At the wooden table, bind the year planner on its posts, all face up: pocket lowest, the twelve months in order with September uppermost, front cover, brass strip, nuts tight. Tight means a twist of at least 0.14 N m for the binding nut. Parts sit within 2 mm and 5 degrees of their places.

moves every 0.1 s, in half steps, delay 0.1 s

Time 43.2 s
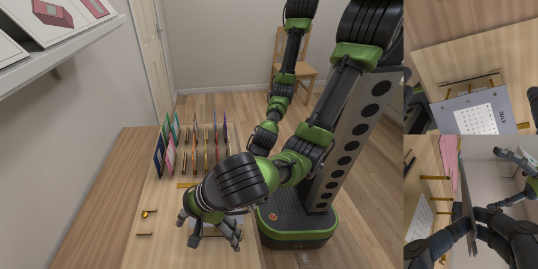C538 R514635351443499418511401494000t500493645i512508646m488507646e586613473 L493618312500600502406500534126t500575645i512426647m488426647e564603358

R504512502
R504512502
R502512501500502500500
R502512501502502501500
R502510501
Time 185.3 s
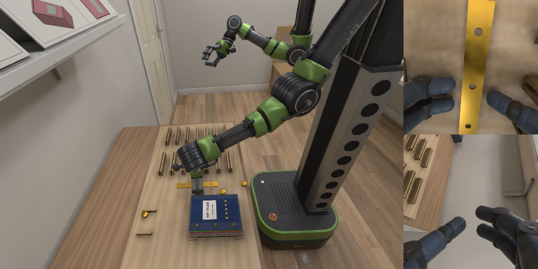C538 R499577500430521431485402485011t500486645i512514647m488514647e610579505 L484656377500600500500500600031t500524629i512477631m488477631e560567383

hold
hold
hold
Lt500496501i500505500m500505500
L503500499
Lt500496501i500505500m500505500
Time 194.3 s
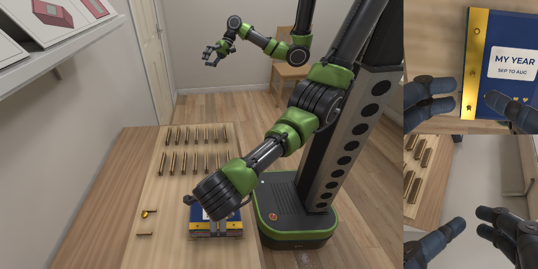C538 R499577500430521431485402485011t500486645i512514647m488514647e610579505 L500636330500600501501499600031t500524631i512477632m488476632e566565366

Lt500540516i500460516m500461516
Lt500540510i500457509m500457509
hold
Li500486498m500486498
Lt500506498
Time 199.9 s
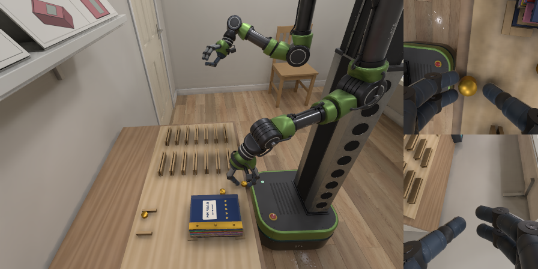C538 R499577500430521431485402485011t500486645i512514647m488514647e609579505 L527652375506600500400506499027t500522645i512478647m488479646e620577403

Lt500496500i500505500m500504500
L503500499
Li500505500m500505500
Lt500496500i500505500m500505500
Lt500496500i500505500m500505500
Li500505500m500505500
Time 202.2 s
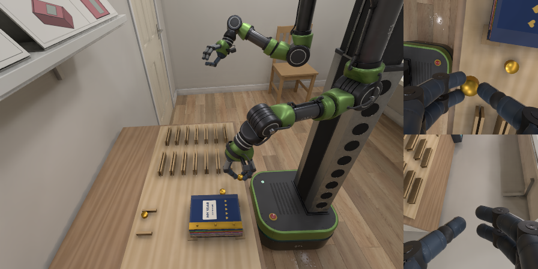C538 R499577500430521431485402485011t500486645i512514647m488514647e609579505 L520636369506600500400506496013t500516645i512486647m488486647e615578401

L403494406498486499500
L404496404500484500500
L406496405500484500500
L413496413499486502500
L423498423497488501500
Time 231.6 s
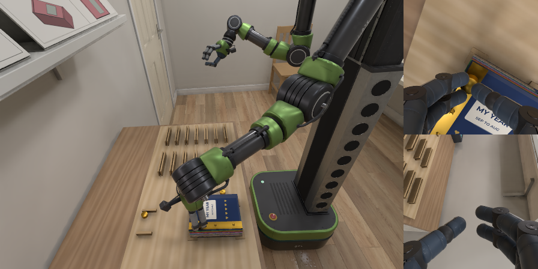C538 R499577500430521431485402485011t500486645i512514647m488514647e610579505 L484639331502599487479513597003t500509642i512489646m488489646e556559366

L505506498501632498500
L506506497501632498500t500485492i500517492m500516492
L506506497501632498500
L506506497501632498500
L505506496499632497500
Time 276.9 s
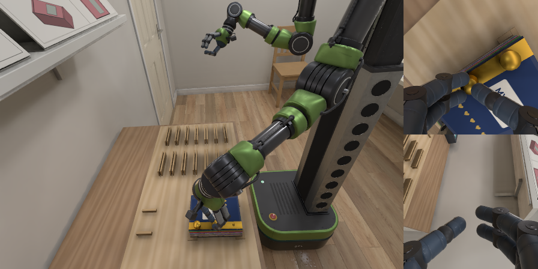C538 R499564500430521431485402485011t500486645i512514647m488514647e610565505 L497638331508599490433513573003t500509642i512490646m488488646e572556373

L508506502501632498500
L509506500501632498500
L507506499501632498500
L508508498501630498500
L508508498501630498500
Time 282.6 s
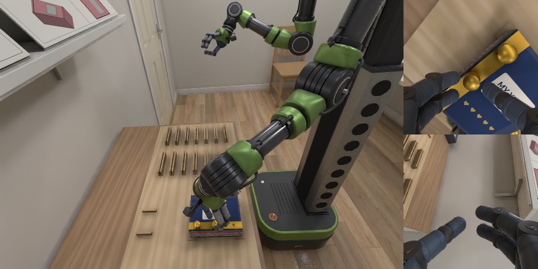C538 R499564500430521431485402485011t500486645i512514647m488514647e610565505 L498637330511599493420513559026t500522646i512480647m488480646e573557374

L499506497498352504500
L501506498498370504500
L501506498497394505500
L501506498496432503500
L502508501
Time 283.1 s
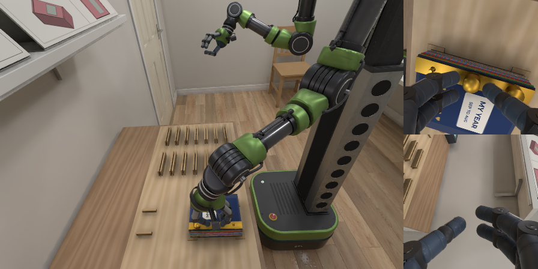C538 R499564500430521431485402485011t500486645i512514647m488514647e610565505 L498638330512599503404512476026t500522646i512480647m488480646e578560379

L503506499
L503504499500496500500
hold
hold
L502498501
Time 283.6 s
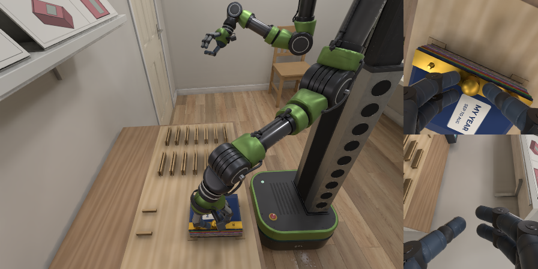C538 R499564500430521431485402485011t500486645i512514647m488514647e610565505 L498639330512599504405512470026t500522646i512480647m488480646e577560379

hold
Lt500495500i500505500m500505500
hold
Lt500495500i500505500m500505500
Lt500495500i500505500m500505500
Lt500499500i500505500m500505500
Li500505500m500505500
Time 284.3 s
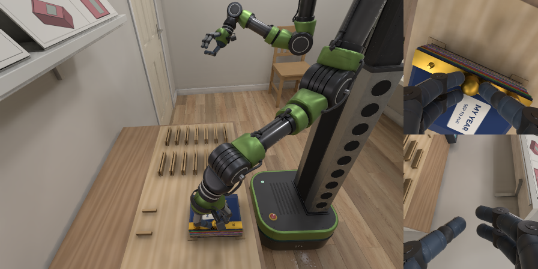C538 R499564500430521431485402485011t500486645i512514647m488514647e610565505 L498639330512599504405512471014t500517646i512486647m488486647e577560379

L502498501500512500500t500497499i500501499m500501499
L501498503499532502500t500488495i500506497m500507497
L499500502500562500500t500480491i500512494m500513494
L500500504500592500500t500476488i500516493m500517492
L503502506500614500500t500485493i500511495m500513494
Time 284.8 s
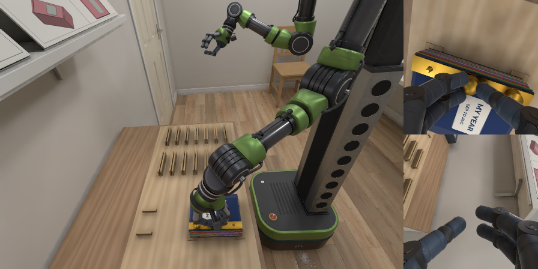C538 R499564500430521431485402485011t500486645i512514647m488514647e610565505 L497639330512599501401512492003t500509642i512490645m488489646e576559378

L503502506500626500500t500488495i500512495
L506502506502630501500t500487494i500513494m500514494
L506504506502632501500t500486494
L507504504503632499500t500486493i500514493m500515493
L507504504501632498500
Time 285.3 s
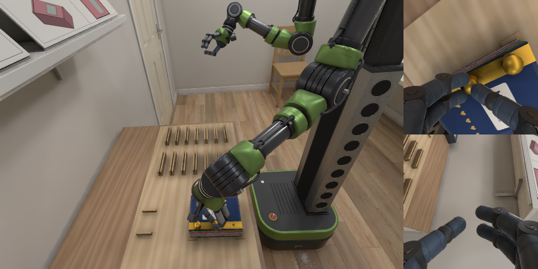C538 R499564500430521431485402485011t500486645i512514647m488514647e610565505 L497639331509599491426513566003t500509642i512490646m488488646e572556373

L508506502501632498500
L509506500501632498500
L507506499501630498500
L508506498501630498500
L508506498501630498500
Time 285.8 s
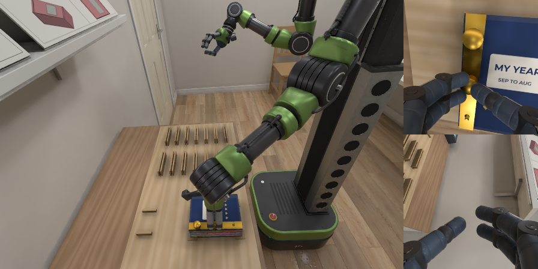C538 R499564501430521431485402485011t500486645i512514647m488514647e610565505 L498639331497599487521513597003t500509642i512490646m488488646e561549367

L507506495501632498500
L506506494499632497500
L506506494499632497500
L504506493499632497500
L503506495499632497500
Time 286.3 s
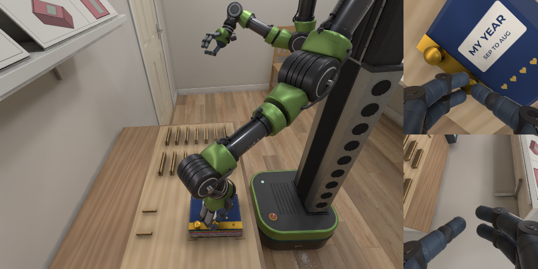C538 R499564501430521431485402485011t500486645i512514647m488514647e610565505 L499639331488599494587513548003t500509642i512490646m488488646e557547368

L501506494498632499500
L501506494498632499500
L498506495498632499500
L498506495496632498500
L497506496497632501500
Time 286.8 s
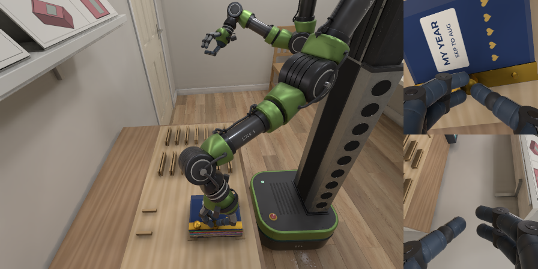C538 R499564500430521431485402485011t500486645i512514647m488514647e610565505 L499639330489599508585513448003t500509642i512490646m488488646e562552374

L497506496497632501500
L496506498497632501500
L496506500497632501500
L497506501497632501500
L496508503499630502500
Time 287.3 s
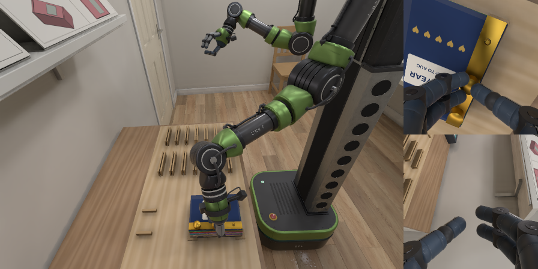C538 R499564500430521431485402485011t500486645i512514647m488514647e610565505 L498639329499599513516513402003t500509642i512490646m488488646e569556378

L498508504498622504500
L499508506498606504500
L502506505498578504500
L502506505499544502500
hold
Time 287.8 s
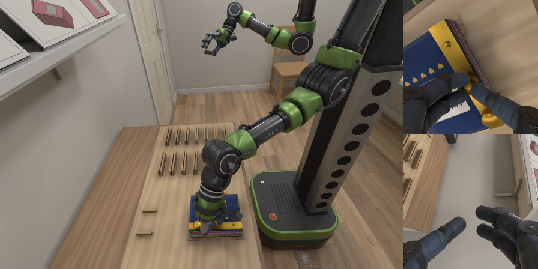C538 R499564500430521431485402485011t500486645i512514647m488514647e610565505 L498639329508599509436512424003t500509642i512490645m488488646e576560380

hold
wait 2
Lt500485493
L503504504t500491497i500509496m500510496
L503498504t500503501i500498499m500499499
L503494504500496500500t500512504i500491501m500492501
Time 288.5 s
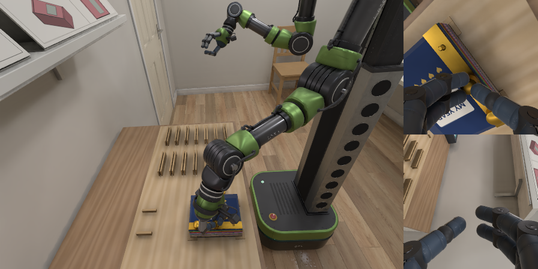C538 R499564500430521431485402485011t500486645i512514647m488514647e610565505 L498639329508599509433512427003t500509642i512490645m488488646e576560380

L504490502500476500500t500514504i500489501m500491501
L504486502500448500500t500514504m500492501
L504486500500410500500t500506501i500496501m500496500
L504490497500380500500t500501500m500499500
L505494496500360500500
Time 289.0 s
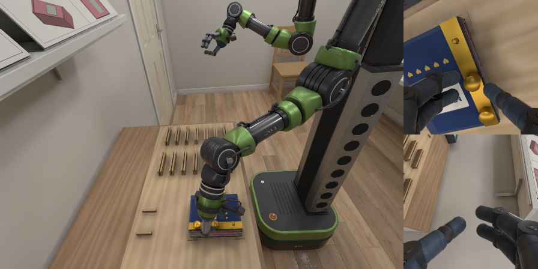C538 R499564500430521431485402485011t500486645i512514647m488514647e610565505 L498637330505599512461513409027t500523646i512479647m488479647e576560381

L505496496498352499500t500498500
L505498498498350499500t500499500
L506498501498350499500
L505498503498350499500
L507496504499350497500
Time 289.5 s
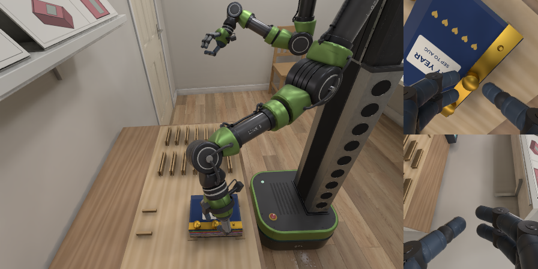C538 R498564500430521431485402485011t500486645i512514647m488514647e610565505 L499637330491599510562513422026t500522646i512479647m488480647e567555377

L506496506501350498500
L506496506501350498500
L503498506503350499500
L502498505503350499500
L502498505503350499500
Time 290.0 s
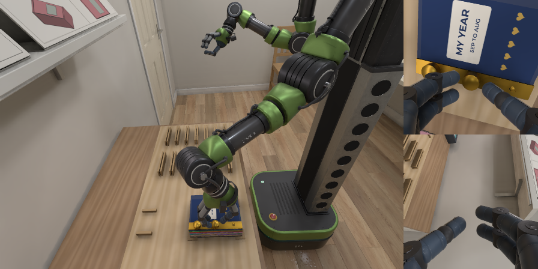C538 R499564500430521431485402485011t500486645i512514647m488514647e610565505 L499637330487599496597513519026t500522646i512479647m488480647e559550371

L499496506503350499500
L499496506503350499500
L497498505502350501500
L498498504502350501500
L496498503501348503500
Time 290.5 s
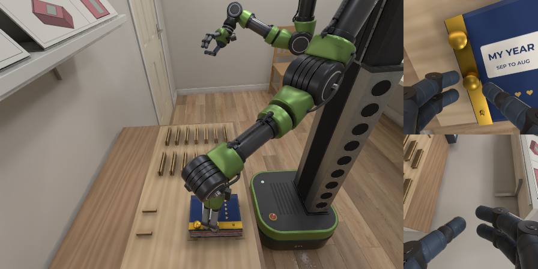C538 R499564500430521431485402485011t500486645i512514647m488514647e610565505 L498637331497599487527513595026t500522646i512479647m488480647e561549368

L497498501501348503500
L497498501501348503500
L498498499501350503500
L498500499501350503500
L499502497498350504500
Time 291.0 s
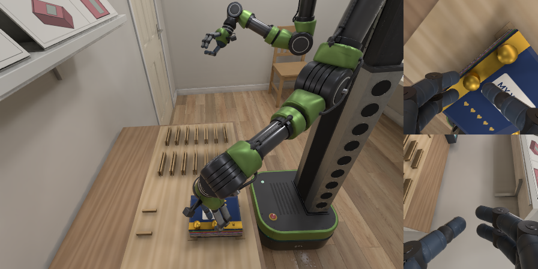C538 R499564500430521431485402485011t500486645i512514647m488514647e610565505 L498637330511599492427514567026t500522646i512479647m488480647e571556372

L499506497498354504500
L501506498498370504500
L501504498498392504500
L501506498498432504500
L500508500496466503500
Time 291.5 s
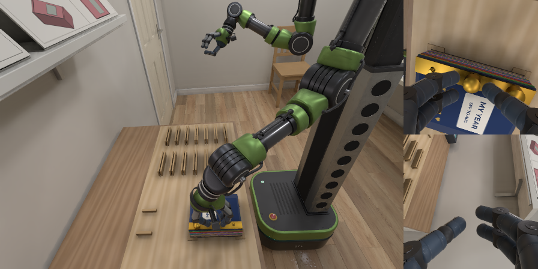C538 R499564500430521431485402485011t500486645i512514647m488514647e610565505 L498638330512599503403513480026t500522646i512479647m488480647e577559379

L502508501497488501500
hold
hold
hold
Lt500495500i500505500m500504500
Lt500494500i500506500m500505500
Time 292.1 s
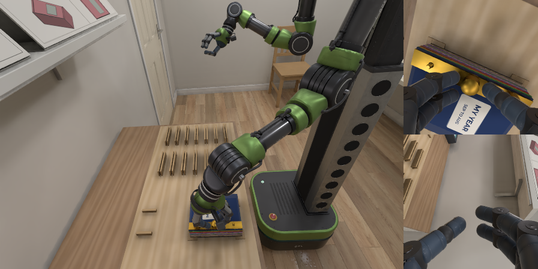C538 R499564500430521431485402485011t500486645i512514647m488514647e610565505 L498639330512599503405512471024t500521646i512480647m488480647e578560380

Lt500494500i500506500m500505500
Li500506500m500505500
Lt500500499i500506500m500505500
Li500501499m500505500
L504498500500504500500t500494498i500504498m500503499
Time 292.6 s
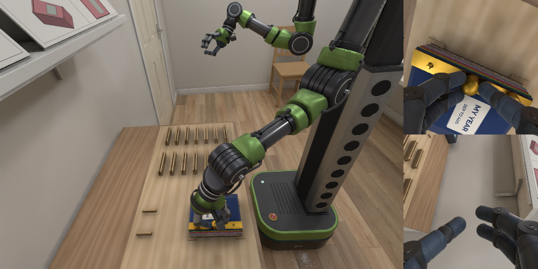C538 R499564500430521431485402485011t500486645i512514647m488514647e610565505 L498639330512599503405512471014t500518646i512487647m488487647e578560380

L502498501500522500500t500484494i500510495m500508496
L500498500500544500500t500480492i500513495m500511495
L501500503500576500500m500511495
L503502506500604500500t500490496i500508497m500508497
L503504506500622500500t500492497i500509496m500509496
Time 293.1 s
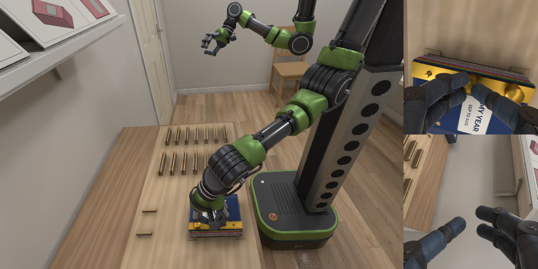C538 R499564500430521431485402485011t500486645i512514647m488514647e610565505 L497639330512599498401512507003t500509642i512490646m488488646e576559378

L505504507503630499500t500491497
L506504506503632499500t500490496i500510496m500510496
L506504506503632499500i500511495m500511495
L507506504502632501500t500489495
L508506502502632501500
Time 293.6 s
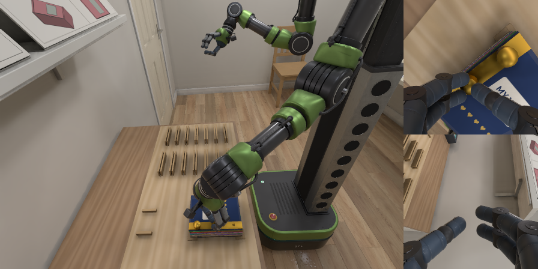C538 R499564500430521431485402485011t500486645i512514647m488514647e610565505 L497639331506599489448513585003t500509642i512490646m488488646e569555371

L509506500501632498500t500488494i500513494m500513494
L509508500501632498500
L508508498501632498500t500486494i500514494m500514494
L508508498501632498500
L506508497501632498500t500484493i500515493m500515493
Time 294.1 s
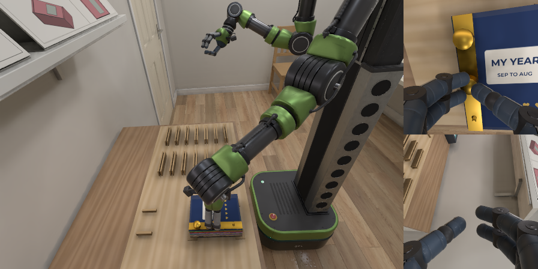C538 R499564501430521431485402485011t500486645i512514647m488514647e610565505 L498639331494599488539513591003t500509642i512490646m488488646e560549367

L507508495499632497500
L506508494499632497500
L506508494499630497500
L504508493499630497500
L502508492498632499500
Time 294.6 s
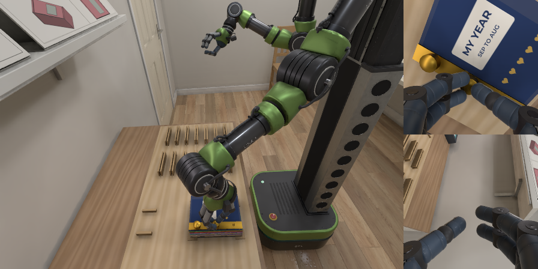C538 R499564501430521431485402485011t500486645i512514647m488514647e610565505 L499639330487599498597513521003t500509642i512490646m488488646e557547368

L501508494498632499500
L499508493498632499500
L498508495498632499500
L498508495498632499500
L497508496497632501500
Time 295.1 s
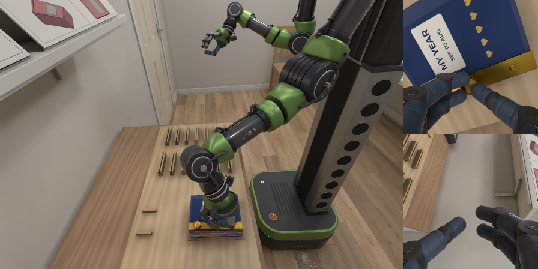C538 R499564500430521431485402485011t500486645i512514647m488514647e609565505 L499639330490599508580513441003t500509642i512490646m488488646e561551373

L496508498497634501500
L496508500497634501500
L497508501497634501500
L498508504499632502500
L500508504499630502500
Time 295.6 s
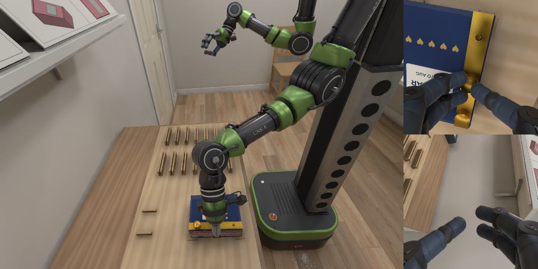C538 R499564500430521431485402485011t500486645i512514647m488514647e609565505 L497639329502599513488513402002t500508642i512487646m488491646e571558379

L504508505499616502500
L506508506499596502500
L509508505499562502500
L508508502499532502500
hold
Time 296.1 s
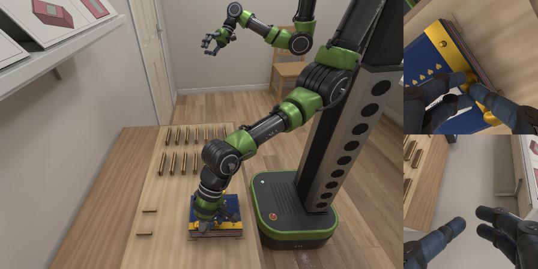C538 R499564500430521431485402485011t500486645i512514647m488514647e610565505 L497639329508599509435512425000t500507642i512487647m488499641e576559380

hold
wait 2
L507506504t500488494i500516493m500502499
L507504504t500499499i500507497m500493503
L507500504t500511503i500495500m500483505
L507494504t500515504i500491500m500482505
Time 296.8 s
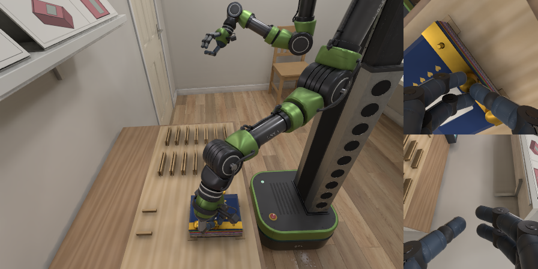C538 R499564500430521431485402485011t500486645i512514647m488514647e610565505 L497639329508599509433512427000t500508642i512487646m488498642e576560381

L507484504t500517503i500489500m500478505
L505476503t500509501i500494500m500482503
L502476501t500503500m500493501
Lm500499500
Lt500499500m500502500
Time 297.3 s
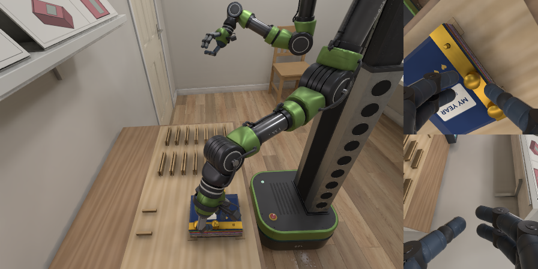C538 R499564500430521431485402485011t500486645i512514647m488514647e610565505 L498635330508599509433512427030t500524645i512478646m488476647e578560381

Lm500502500
hold
Lm500501500
R502494501 L502494501
R502480501e497482501 L502480501e498482499
R502464501e500464500 L502464501e498464499
R502454501e500450500 L502452501e498450499
